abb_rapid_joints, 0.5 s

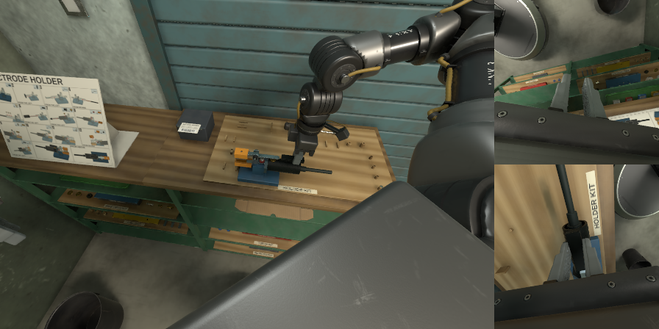R joints 116 61 -123 133 -71 1 -72, 386 -369 121, 4 4 -100, -79 62 0, 19. L joints 121 41 -119 118 -72 17 97, 469 297 194, 0 0 -100, 91 40 0, 20. Torso joints 755. Base. Head -30 52. Camera 116 -37 594, 53 -31 -79, -50 -87 0
T_ROB_R: MoveAbsJ [116.4,60.8,-123.3,133.5,-71.3,1.3,-72.4], vmax, fine, tool0;
T_ROB_R: g_MoveTo 19.1;
T_ROB_L: MoveAbsJ [121.3,41.2,-119.4,117.8,-72.3,17.1,97.1], vmax, fine, tool0;
T_ROB_L: g_MoveTo 19.7;
Set_torso [755.1];
Set_base [0.0,0.0,0.0];
Set_head [-29.9,51.9];

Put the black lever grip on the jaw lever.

T_ROB_R: MoveAbsJ [116.1,59.8,-123.1,132.8,-71.3,2.1,-72.5], vmax, fine, tool0;
T_ROB_R: g_MoveTo 0.0;
T_ROB_L: MoveAbsJ [121.4,41.2,-119.3,117.9,-72.3,17.1,97.2], vmax, fine, tool0;
